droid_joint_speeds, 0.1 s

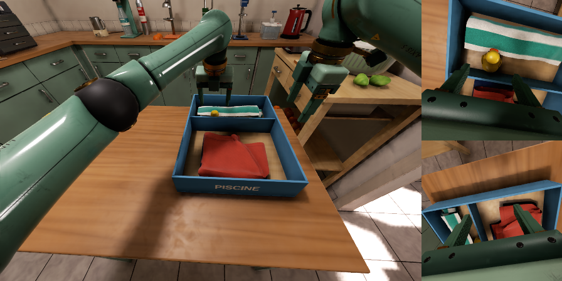R joints 115 39 -73 91 148 -140 16, 580 -216 181, 7 1 -100, -100 -2 -7, 80. L joints 109 -4 -68 43 110 -122 85, 692 14 124, 18 -1 -98, -2 -100 1, 81. Torso joints 162. Base. Head 3 46. Camera 232 4 394, 70 4 -72, 5 -100 0

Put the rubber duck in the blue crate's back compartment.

[0.10, 0.10, -0.05, 0.14, 0.12, 0.00, 0.07, 0.27, 0.12, 0.17, 0.02, 0.38, 0.43, -0.42, 0.31, 0.26, 0.000, 0.000, 0.000, 0.00, 0.00, 0.00]
